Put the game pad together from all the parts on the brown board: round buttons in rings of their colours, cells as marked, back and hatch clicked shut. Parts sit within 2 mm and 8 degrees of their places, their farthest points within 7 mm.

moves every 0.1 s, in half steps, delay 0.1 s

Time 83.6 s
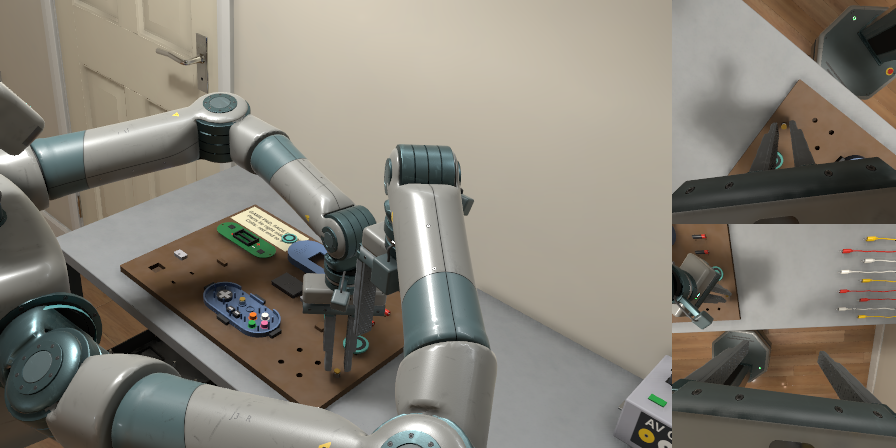C532 R533670437500600500558500419128e529631357 L519727494500600500400500497021e462650558

L498520499
L497516500
L497510500
L497504500
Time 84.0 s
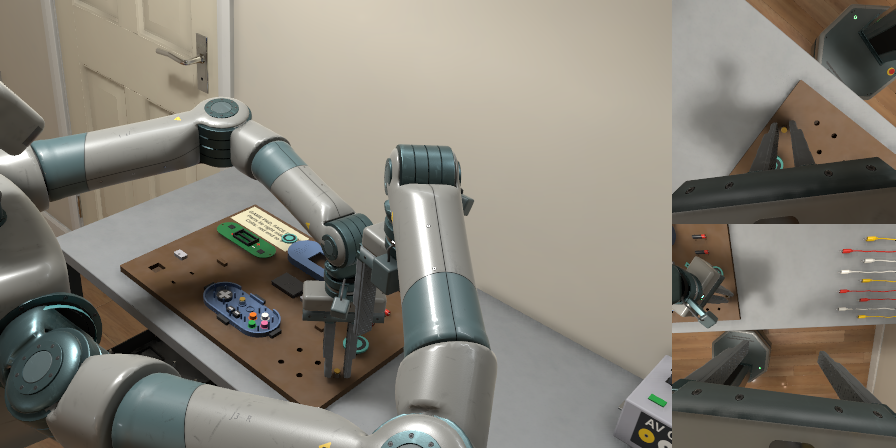C532 R533670437500600500558500419128e529631357 L519730494500600500400500497021e463651557

hold
hold
hold
L497498500500500500497
hold
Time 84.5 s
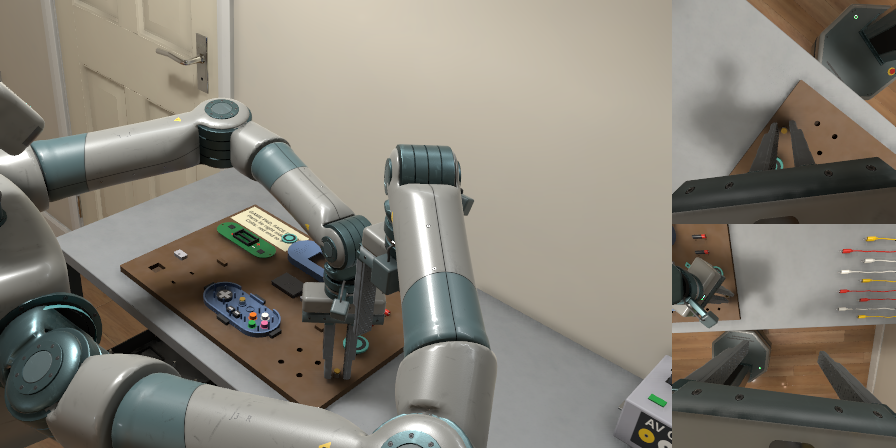C532 R533670437500600500558500419128e529631357 L519731494500600500400500497018e463652557

L497498500500500500497
hold
L499498502498500499497
hold
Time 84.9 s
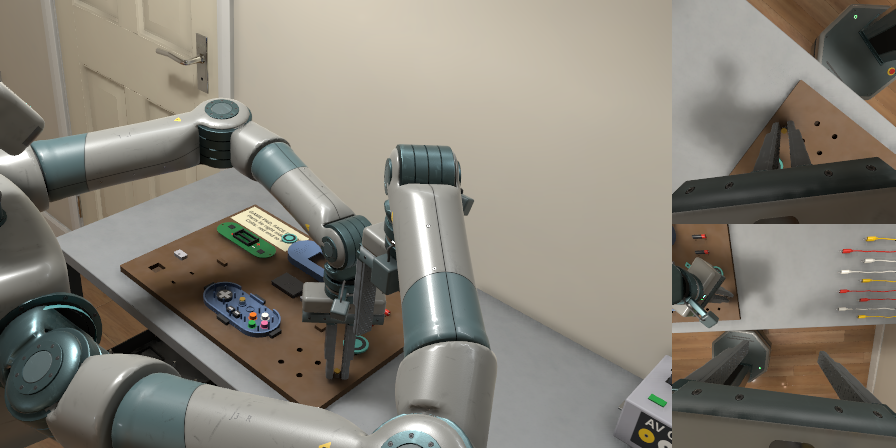C532 R533670437500600500558500419128e529631357 L519731494500600500400500497012e463652557

L499498502500500500497
hold
hold
hold
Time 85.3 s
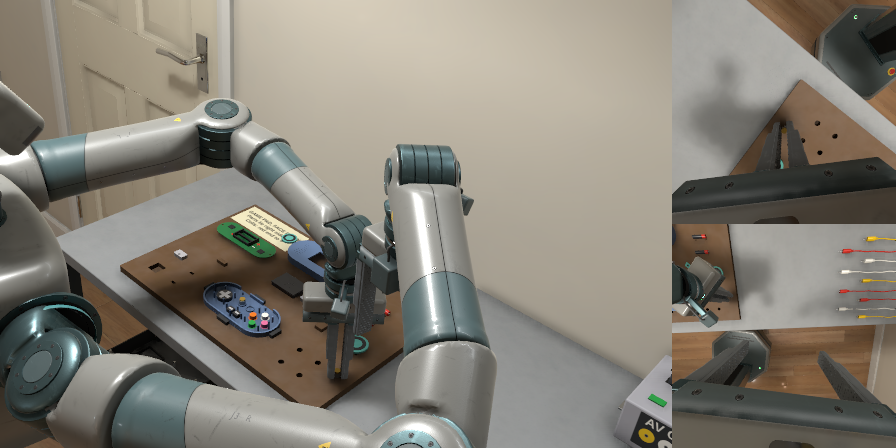C532 R533670437500600500558500419128e529631357 L519731494500600500400500497011e463652557

L497498500
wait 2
L497490500
L497482500
L495470503498498499500
L487460510498496499500
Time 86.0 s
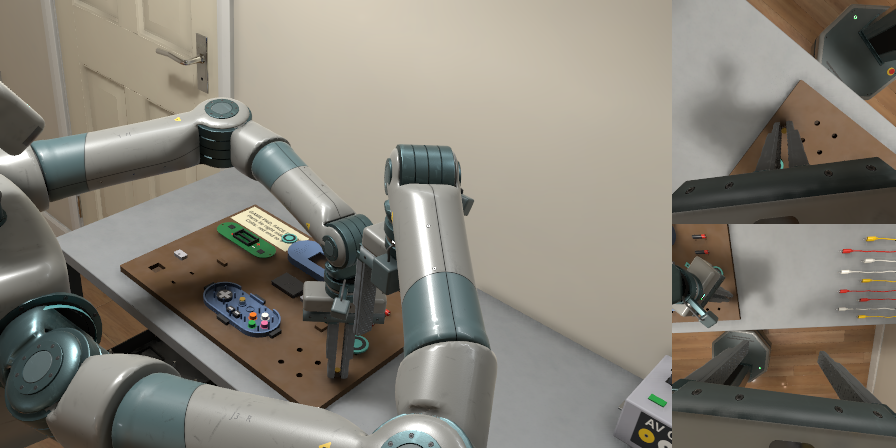C532 R533670437500600500558500419128e529631357 L519730494500600500400500497011e463651557

L472462526500486500500
L453468546500476500500
L427480574500460500500
L404486597500448500500e423476600
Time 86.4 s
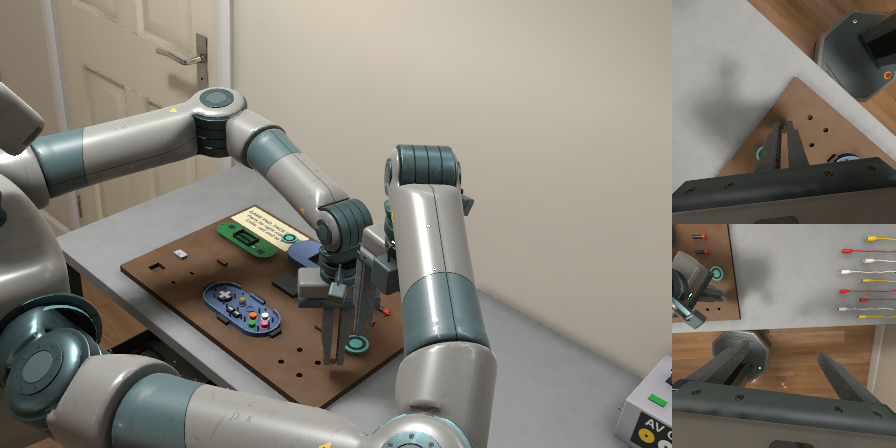C532 R533670437500600500558500419128e529631357 L516725497500600500400500491011e460648562

L387492614500438500500
L378496622499432502500
L375498622499432502500
L379500618500434503500
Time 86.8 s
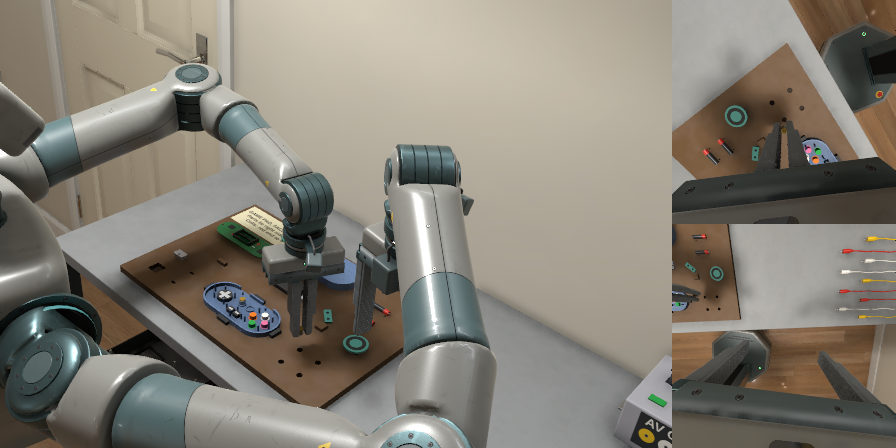C532 R533670437500600500558500419128e529631357 L497723516501600500410501457011e440644584

L395500602500444503500
L414502582500454503500
L442504556500468503500e435496542
L463504534502480501500e461496524
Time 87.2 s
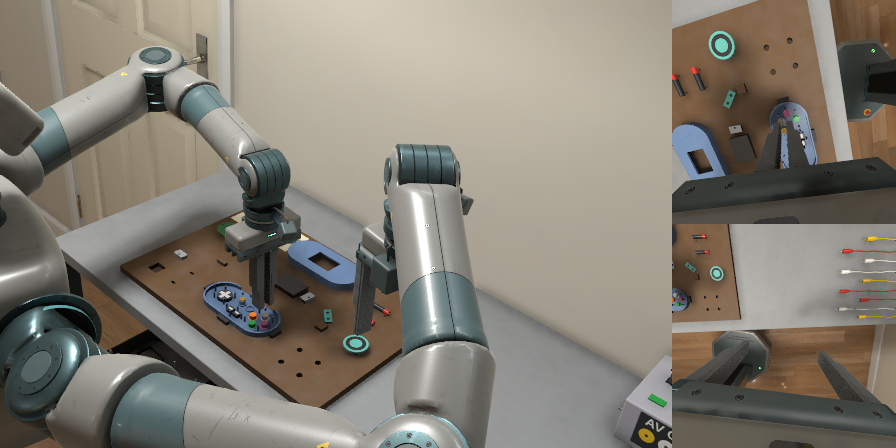C532 R533670437500600500558500419128e529631357 L482723532501600499427500432011e424644596

L480504517
L491504508
L497504503
L499504502
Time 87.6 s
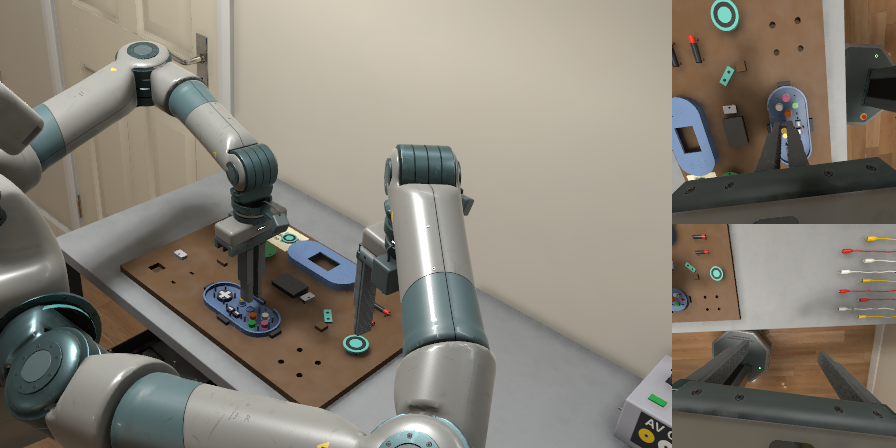C532 R533670437500600500558500419128e529631357 L479724535500600500431500427011e422643597

hold
L497500500
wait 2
L497506500
L497516500
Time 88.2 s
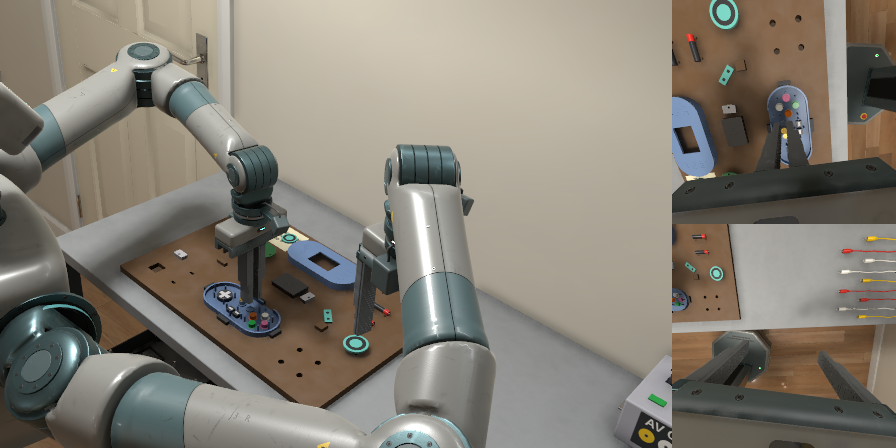C532 R533670437500600500558500419128e529631357 L479725535500600500431500427011e422643597

L497524500
L497526500
L497522500
L497516500
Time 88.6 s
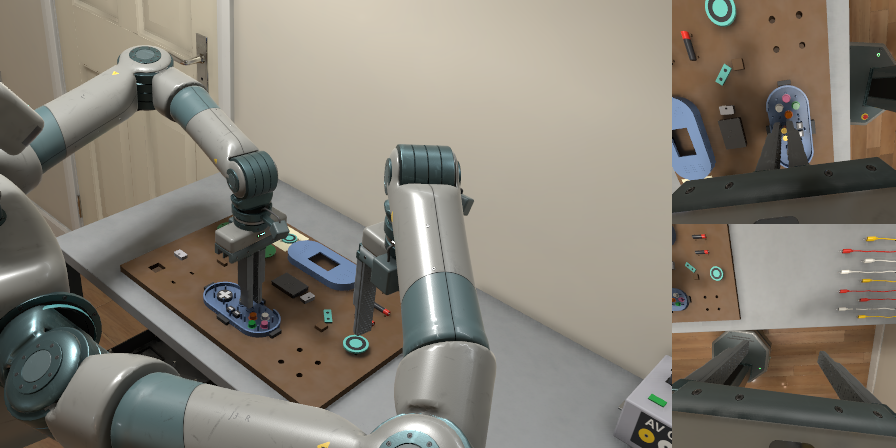C532 R533670437500600500558500419128e529631357 L479728535500600500431500427011e422646597

hold
hold
hold
L497500500
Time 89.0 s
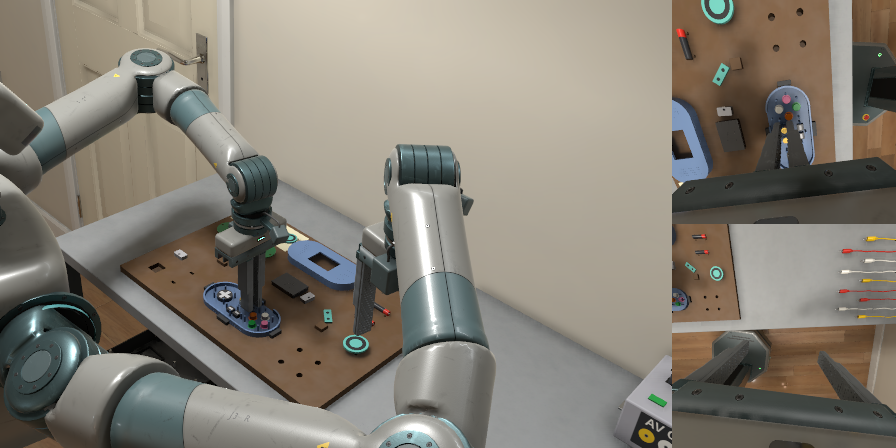C532 R533670437500600500558500419128e529631357 L479729535500600500431500427011e423647597

L497496500
L497494500
hold
L498496499
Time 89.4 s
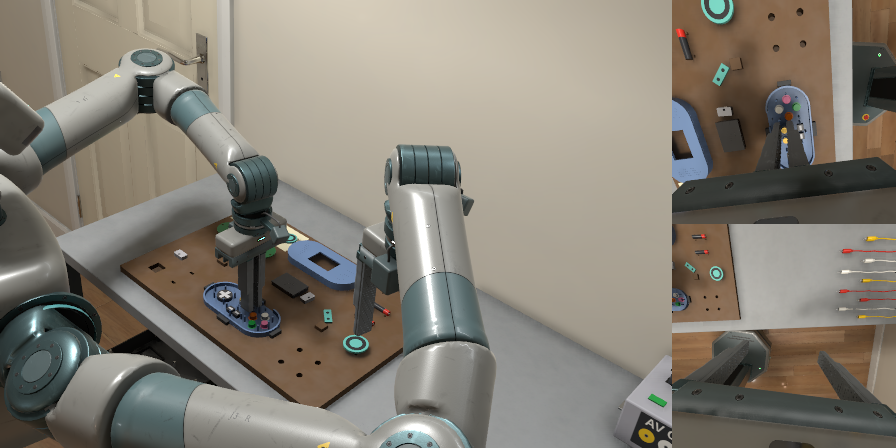C532 R533670437500600500558500419128e529631357 L479729535500600500431500427011e423647597

L498500499
L498504499
L497506500
hold
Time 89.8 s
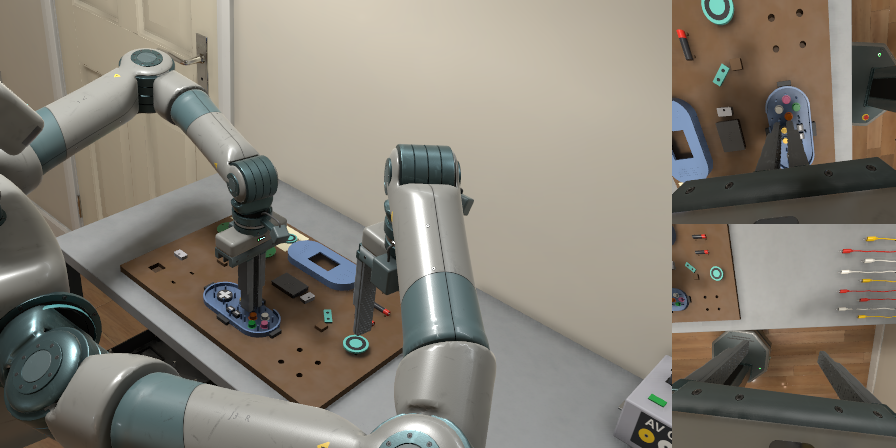C532 R533670437500600500558500419128e529631357 L479729535500600500431500427011e423647597

hold
hold
L496500502500500500504
hold
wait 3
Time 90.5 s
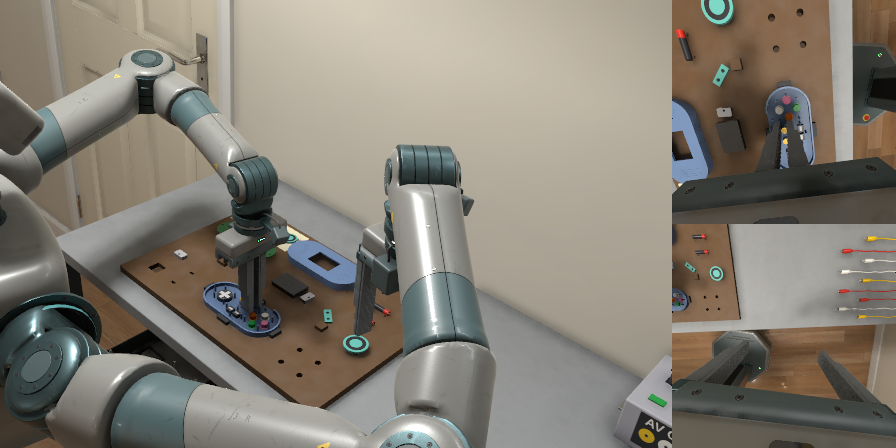C532 R533670437500600500558500419128e529631357 L479730535500600500431500427015e423647597

hold
hold
hold
hold
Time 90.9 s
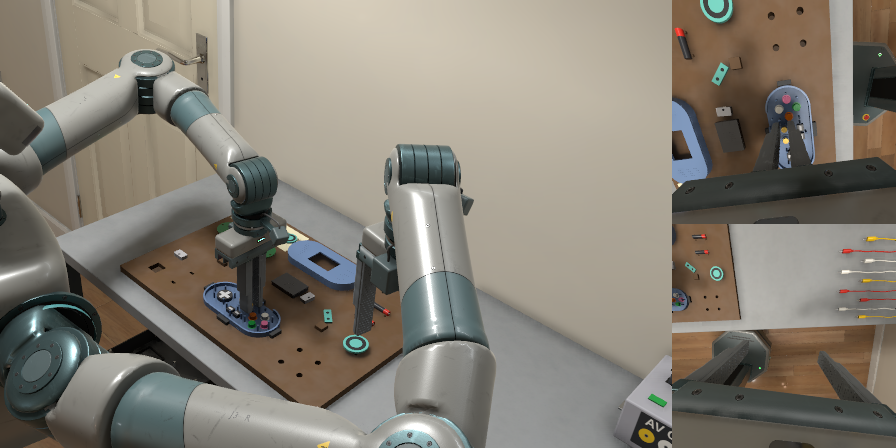C532 R533670437500600500558500419128e529631357 L479730535500600500431500427015e423647597

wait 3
L498494499
L498488499
L498480499
L499474502
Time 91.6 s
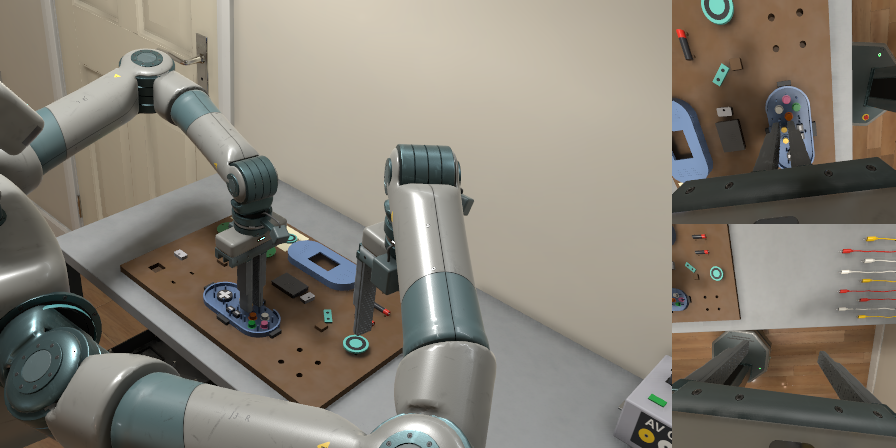C532 R533670437500600500558500419128e529631357 L479729535500600500431500427015e423647597

L504476501500504500500
L516482503500510500500
L543490505500528500500
L577494508500548500500
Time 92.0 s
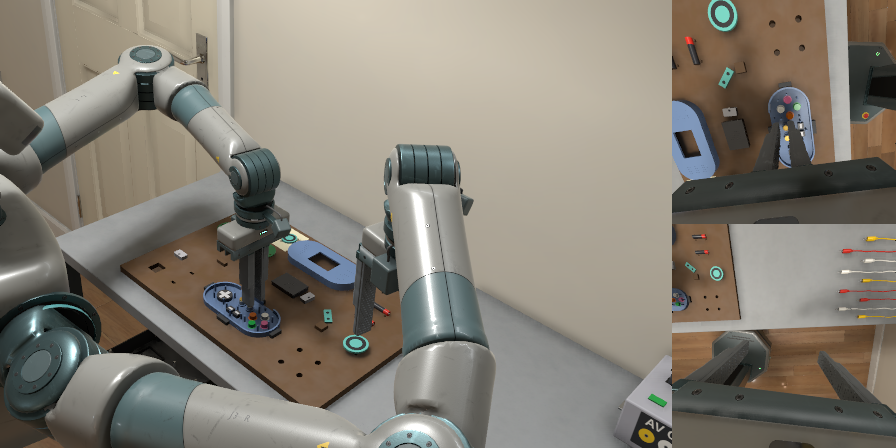C532 R533670437500600500558500419128e529631357 L480726535500600500429500430015e423645597

L614496511500570500500e563508459
L640496514500584500500
L641498513498584499500
L627500511500576497500
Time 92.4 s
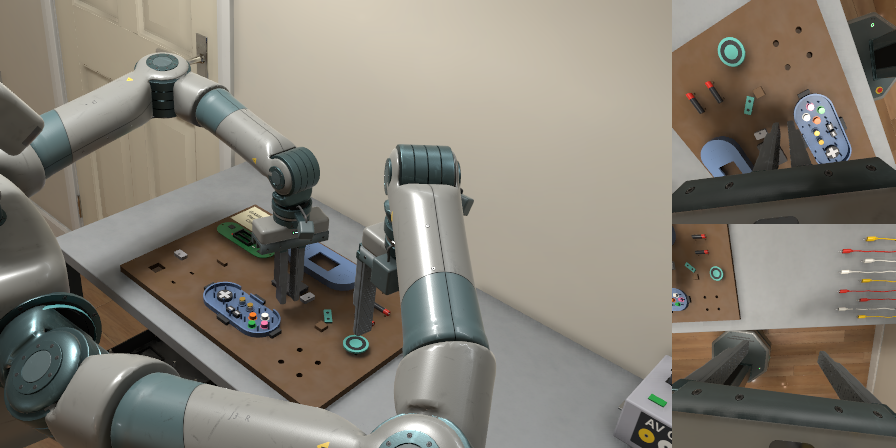C532 R533670437500600500558500419128e529631357 L498725537499600500408499460015e431646591

L592502510500556497500
L557502507501536498500
L527502505501518498500
L512504502
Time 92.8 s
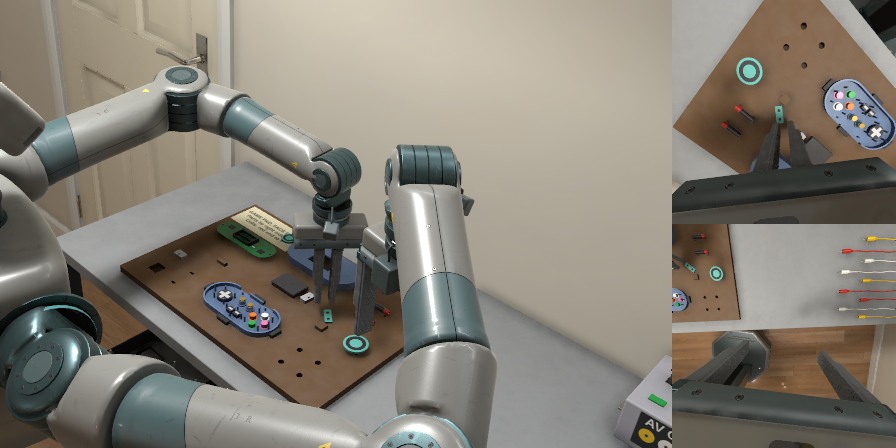C532 R533670437500600500558500419128e529631357 L514726538499600500400499490015e442649583

L502504501
hold
L497502500
hold
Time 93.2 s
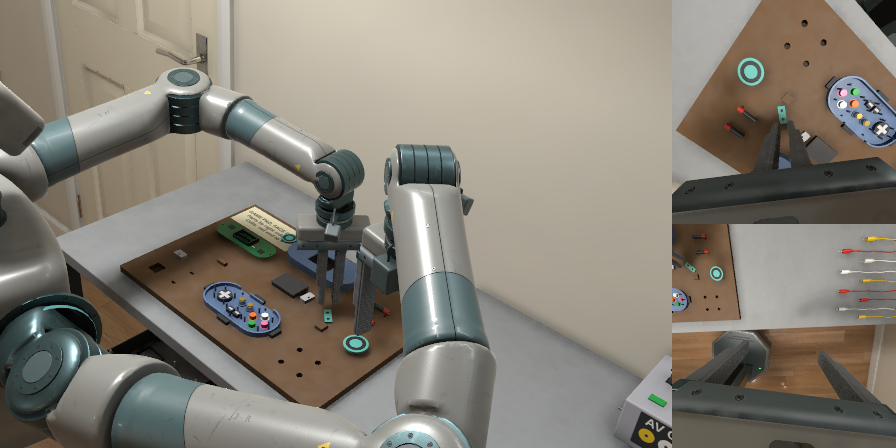C532 R533670437500600500558500419128e529631357 L514727538499600500400499491015e442649583

hold
hold
L498508499500502500507
L500518497500504500500
L498526496
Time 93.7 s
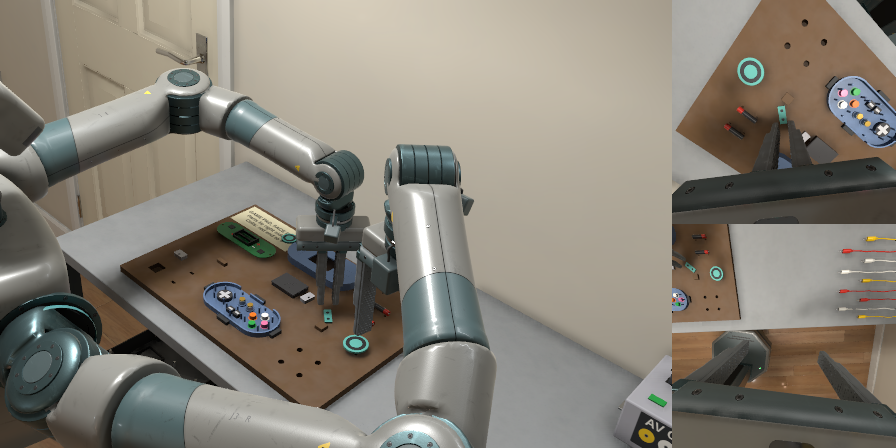C532 R533670437500600500558500419128e529631357 L514727538500600500400500491022e442649583

L498530499
L497524500
hold
hold
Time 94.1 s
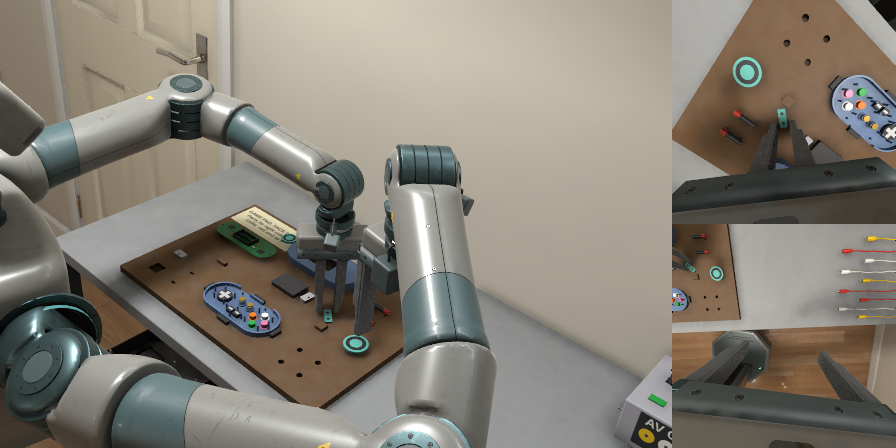C532 R533670437500600500558500419128e529631357 L514732538499600500400499493022e443653583

hold
hold
L497500500500500497497
hold
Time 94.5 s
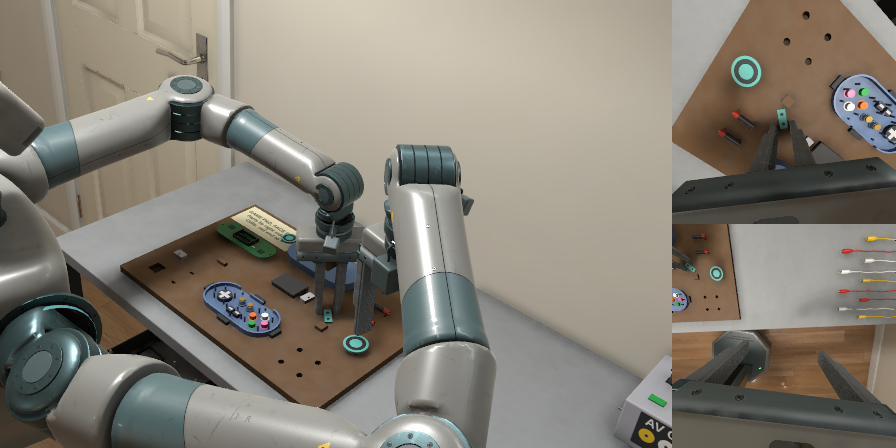C532 R533670437500600500558500419128e529631357 L514732538500600500400500493019e443653583

L497498500500500500497
L497498500500500500500
L497498500500500500497
hold
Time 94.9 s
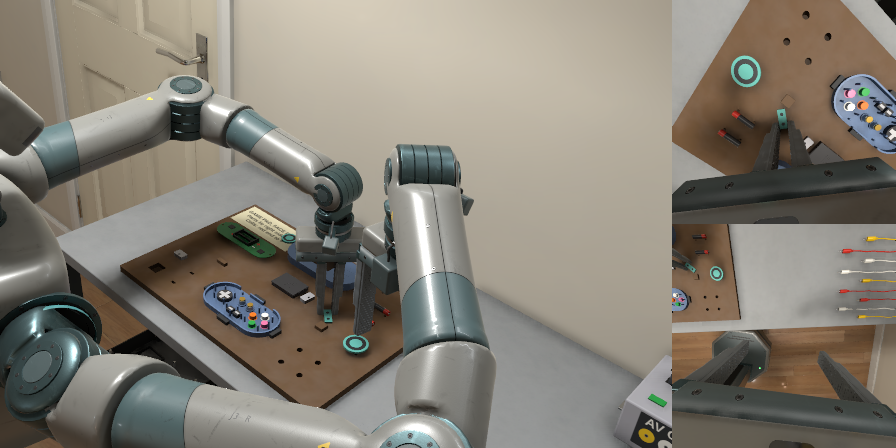C532 R533670437500600500558500419128e529631357 L514732538500600500400500493014e443653583

L497498500500500500497
hold
L497498500500500500497
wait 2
L497494500
L497488500
L497484500
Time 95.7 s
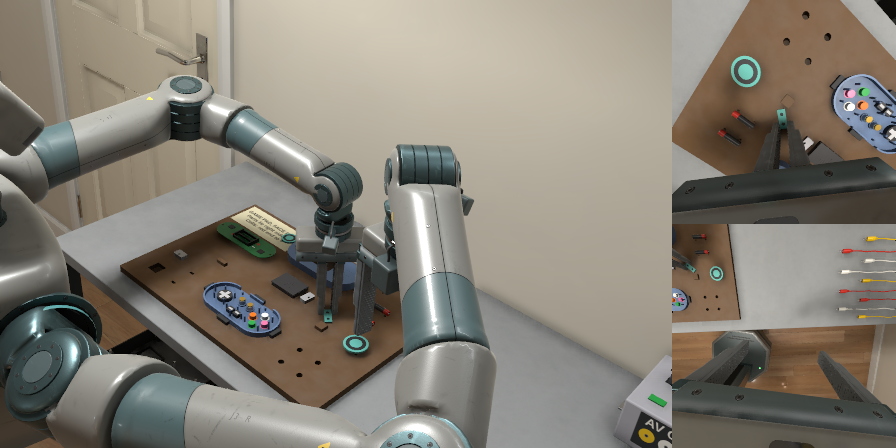C532 R533670437500600500558500419128e529631357 L514732538500600500400500493013e443652583

L497480500
L493472499500498500500
L484466500500494500500
L459466499500482500500
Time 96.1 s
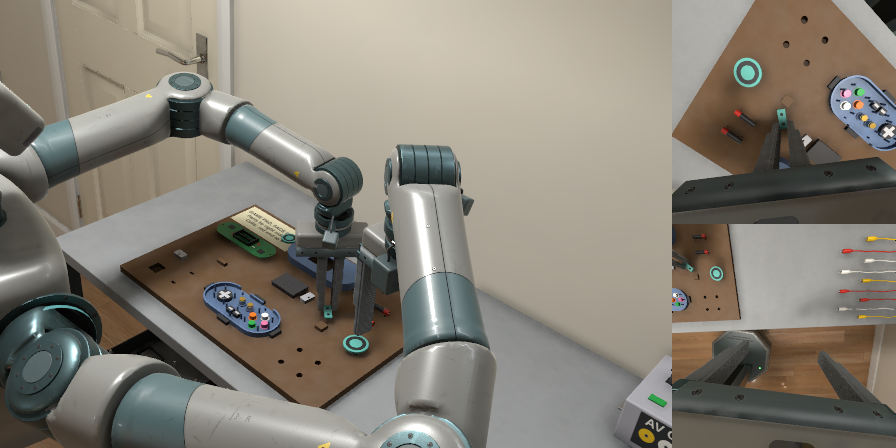C532 R533670437500600500558500419128e529631357 L514729538500600500400500493013e442651583

L427474496500468500500
L387482494500450500500e437476549
L355490492500436500500e417474561
L332494491499424502500
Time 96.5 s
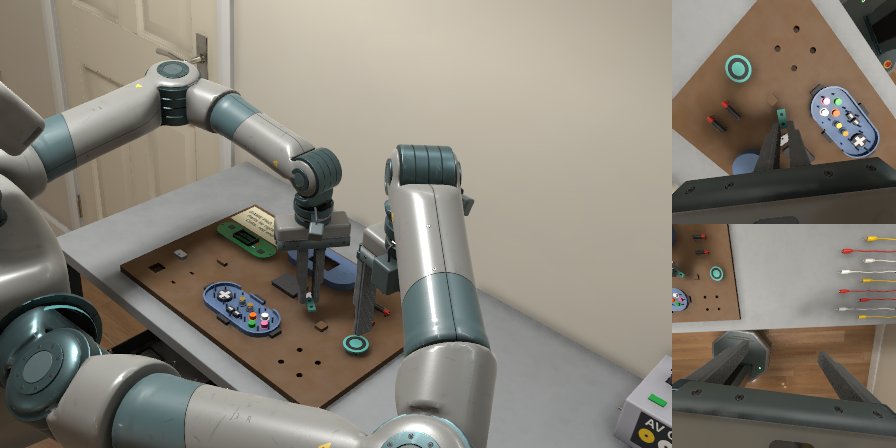C532 R533670437500600500558500419128e529631357 L499725537501600501405501470013e433646590

L325498490499422502500
L343498490499430502500
L370500492499442502500
L410502495499460502500
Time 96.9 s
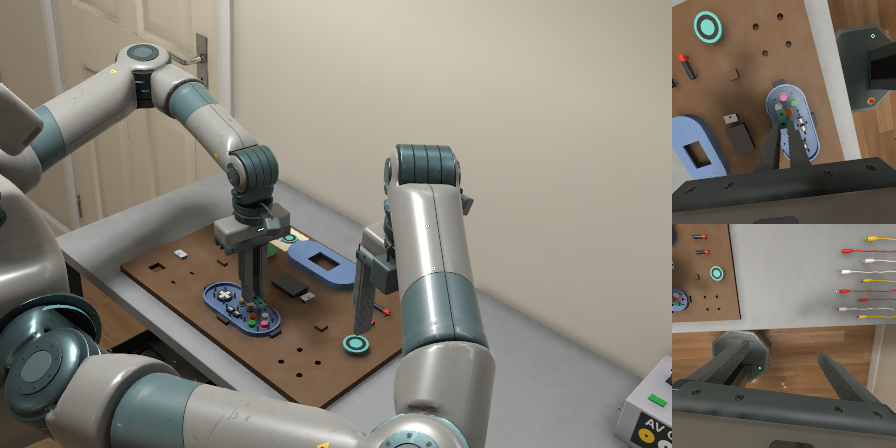C532 R533670437500600500558500419128e529631357 L474725536501600500423501436013e419644599

L446504496499474502500
L473506498
L487506500
hold
